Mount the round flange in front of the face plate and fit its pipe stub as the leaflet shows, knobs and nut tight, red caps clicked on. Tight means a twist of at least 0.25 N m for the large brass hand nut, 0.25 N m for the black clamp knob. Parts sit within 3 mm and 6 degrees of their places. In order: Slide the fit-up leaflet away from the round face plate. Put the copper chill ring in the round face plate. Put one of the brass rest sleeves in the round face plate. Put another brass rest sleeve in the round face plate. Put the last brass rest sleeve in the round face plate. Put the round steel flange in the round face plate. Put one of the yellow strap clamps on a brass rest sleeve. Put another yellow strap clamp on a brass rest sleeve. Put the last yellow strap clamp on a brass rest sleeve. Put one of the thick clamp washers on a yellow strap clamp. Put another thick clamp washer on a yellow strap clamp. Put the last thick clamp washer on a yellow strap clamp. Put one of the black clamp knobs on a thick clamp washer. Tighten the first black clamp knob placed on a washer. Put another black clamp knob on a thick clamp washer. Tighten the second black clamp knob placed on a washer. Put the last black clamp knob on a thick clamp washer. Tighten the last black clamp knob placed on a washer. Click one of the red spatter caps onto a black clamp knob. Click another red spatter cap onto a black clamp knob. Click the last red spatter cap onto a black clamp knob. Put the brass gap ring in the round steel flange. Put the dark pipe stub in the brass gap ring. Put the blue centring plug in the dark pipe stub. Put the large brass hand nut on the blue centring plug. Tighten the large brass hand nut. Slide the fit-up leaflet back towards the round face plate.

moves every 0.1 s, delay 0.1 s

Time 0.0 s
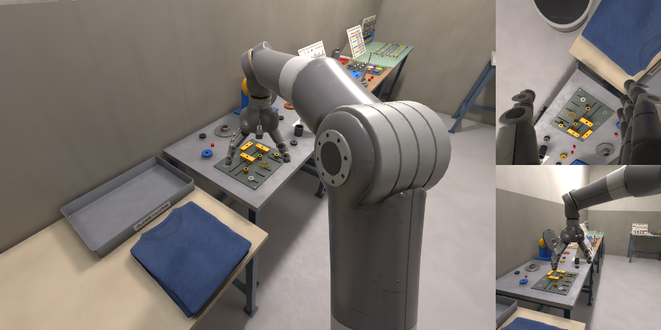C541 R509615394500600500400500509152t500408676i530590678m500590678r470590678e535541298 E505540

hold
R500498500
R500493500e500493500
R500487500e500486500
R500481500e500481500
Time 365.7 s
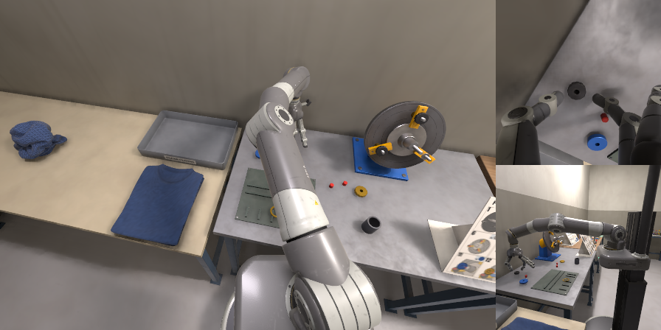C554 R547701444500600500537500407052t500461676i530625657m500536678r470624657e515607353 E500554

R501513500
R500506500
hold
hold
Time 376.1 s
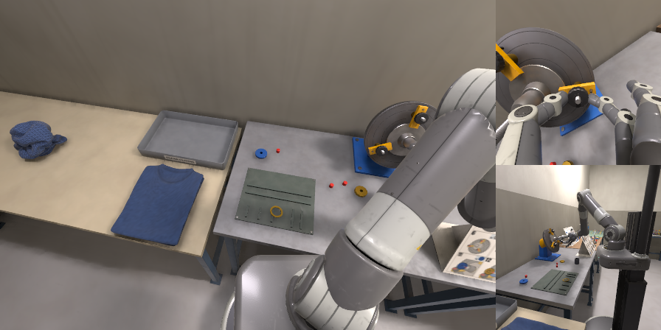C554 R664666373518543588557568455033t500470676i530594676m500526678r470595676e590558314 E500554

R501500501509521542500
R501500501509520542500
R501500501510520542500
R501500501510520542500
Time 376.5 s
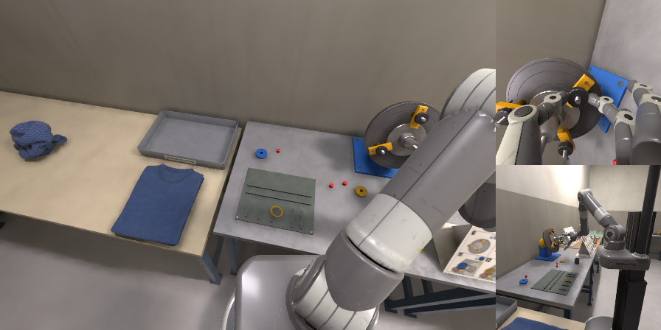C554 R664665373518543589488590459033t500470676i530594676m500526678r470595676e591558313 E500554

R502500500509521543500
R502500500509521543500
R502500500509520543500
R502500500509520542500
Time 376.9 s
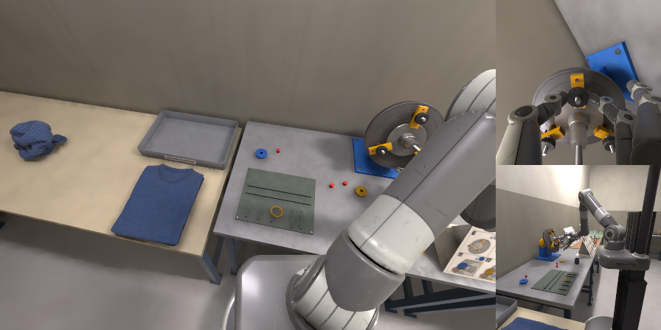C554 R664665373518542589425564485033t500470676i530594676m500526678r470595676e592558311 E500554

R502500500509520540500e500501501
R502501500506514528500
R502501500502506512500
hold
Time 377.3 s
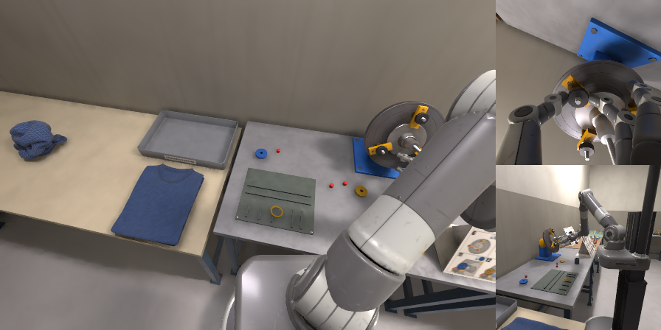C554 R665665373518542589404527507033t500470676i530594676m500527678r470595676e592558311 E500554

hold
R500500500500500500500
hold
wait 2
R500500500
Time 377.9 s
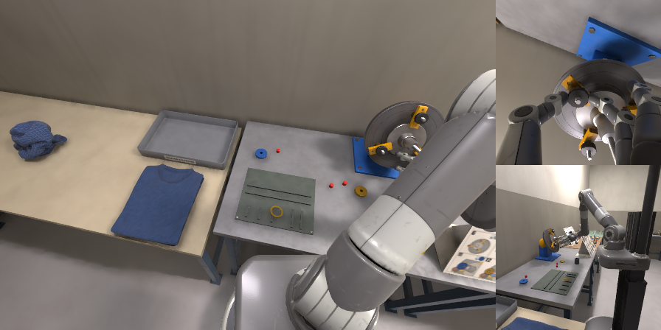C554 R664665373518542589404527507033t500470676i530594676m500527678r470595676e592558311 E500554

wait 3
R501501500t500510497m500484495
R502501500500499498500t500504499m500493498
R502501500498494488500t500499500m500501500
R501501500495489476500t500498500m500501500
R501502500492485466500t500497500m500502500
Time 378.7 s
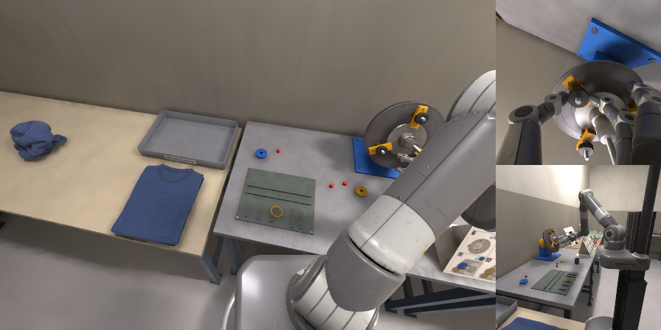C554 R665665373518542589408539500036t500470676i530594676m500529678r470595676e592558312 E500554

R500501500491482460500t500496500m500502500
R499500500491480458500i500504498m500503500r500504498
R500500499491480458500i500510495m500502500r500510495
R500500499491480458500i500516492r500517491
